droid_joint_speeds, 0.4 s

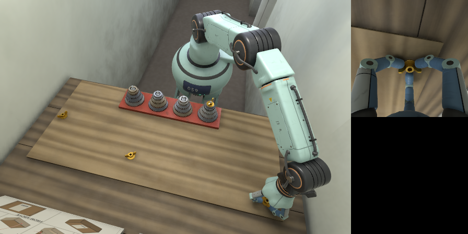R joints -29 54 54 -6 62 51, 555 327 12, 0 0 -100, 94 -33 0, 24, tips 0 -20 133, 18 10 133, -17 10 133. Torso joints 209. Base. Camera 810 50 730, -58 -12 -81, -24 97 3

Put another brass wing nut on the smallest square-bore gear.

[0.04, -0.39, 0.57, 0.00, -0.19, -0.19, 0.93, 0.000, 0.003, -0.001, -0.003, -0.001, 0.000, 0.003, -0.001, -0.003, 0.000, 0.000, 0.000, 0.000]
